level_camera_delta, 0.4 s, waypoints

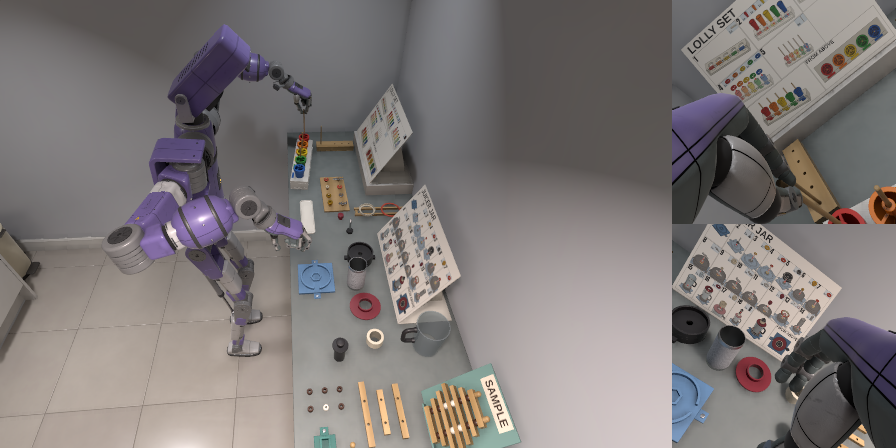R -96 877 751, 0 100 1, 99 0 10, 56, tips 15 11 124, 24 82 125, 6 82 126, -10 40 66. L -108 973 1665, 8 100 2, -100 8 -1, 0, tips 15 -36 124, 17 -54 126, 7 -43 71, -10 -41 63. Base. Camera 2070, 3 72 69, 100 -4 0

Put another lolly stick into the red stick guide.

R500500500500500500501t500500500i500500500m500500500r500500500 L499509500500500500500t500498499i500502499m500500501r500500500 B500500500
